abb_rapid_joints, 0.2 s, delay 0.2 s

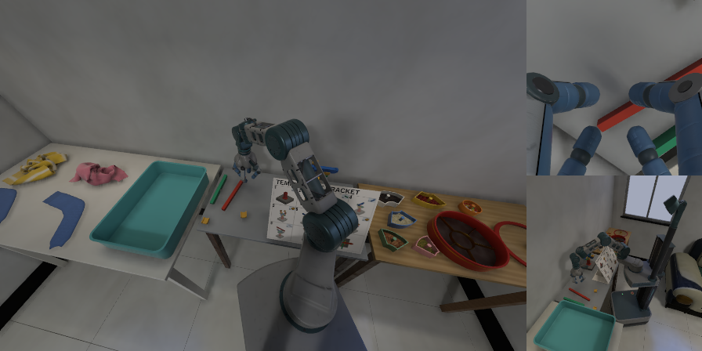R joints 37 -57 45 77 0 58 -42, 635 64 869, -1 0 -100, 46 89 0, 45, tips 0 -32 157, 32 0 157, 0 32 157, -32 0 157. Torso joints 581. Base. Head -15 48. Camera 16 142 1552, 65 -17 -74, -26 -97 0
MoveAbsJ [36.6,-56.6,45.2,76.9,-0.4,58.5,-42.4], vmax, fine, tool0;
g_MoveTo 45.5;
Set_thumb [0.0,-32.2,156.8];
Set_index [32.5,0.0,157.3];
Set_middle [0.0,32.2,157.2];
Set_ring [-32.4,0.0,157.2];
Set_torso [581.3];
Set_base [0.0,0.0,0.0];
Set_head [-15.1,47.9];

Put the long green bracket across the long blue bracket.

MoveAbsJ [26.9,-49.2,52.0,68.6,-0.5,59.5,-21.9], vmax, fine, tool0;
Set_thumb [0.0,-32.1,156.8];
Set_index [32.6,0.0,157.2];
Set_middle [0.0,32.4,157.1];
Set_ring [-33.2,0.0,157.2];
Set_base [0.1,0.0,0.0];
